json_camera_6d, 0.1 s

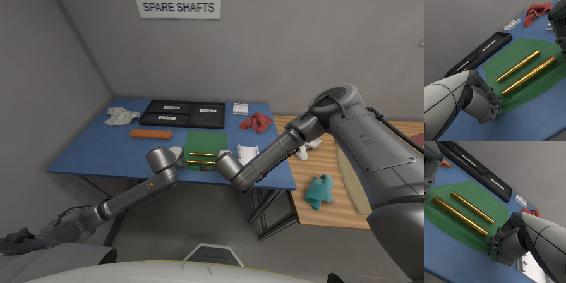R 46 127 708, 0 64 77, 9 -77 64, 0, tips 17 41 133, 25 51 135, 5 49 134, -12 51 131. L -157 112 720, 0 64 77, -9 76 -64, 0, tips 17 -40 133, 25 -51 135, 6 -50 134, -11 -52 131. Base. Head 5 48. Camera 629, 0 -67 -75
{"right": {"position": [0.046, 0.127, 0.708], "rotation": [-0.996, -0.069, 0.063, 0.093, -0.767, 0.635], "gripper": 0.000, "thumb": [0.017, 0.041, 0.133], "index": [0.025, 0.051, 0.135], "middle": [0.005, 0.049, 0.134], "ring": [-0.012, 0.051, 0.131]}, "left": {"position": [-0.157, 0.112, 0.720], "rotation": [0.996, 0.066, -0.059, -0.089, 0.763, -0.640], "gripper": 0.000, "thumb": [0.017, -0.040, 0.133], "index": [0.025, -0.051, 0.135], "middle": [0.006, -0.050, 0.134], "ring": [-0.011, -0.052, 0.131]}, "base": [0.000, 0.000, 0.000], "head": [0.087, 0.838]}

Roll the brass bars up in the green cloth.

{"right": {"position": [0.046, 0.123, 0.706], "rotation": [-0.996, -0.068, 0.063, 0.093, -0.767, 0.635], "gripper": 0.000, "thumb": [0.021, 0.076, 0.115], "index": [0.018, 0.030, 0.123], "middle": [0.006, 0.039, 0.129], "ring": [-0.012, 0.051, 0.131]}, "left": {"position": [-0.157, 0.109, 0.718], "rotation": [0.996, 0.066, -0.059, -0.089, 0.764, -0.639], "gripper": 0.000, "thumb": [0.022, -0.078, 0.114], "index": [0.018, -0.030, 0.124], "middle": [0.005, -0.040, 0.128], "ring": [-0.011, -0.052, 0.131]}, "base": [0.000, 0.000, 0.000], "head": [0.087, 0.838]}
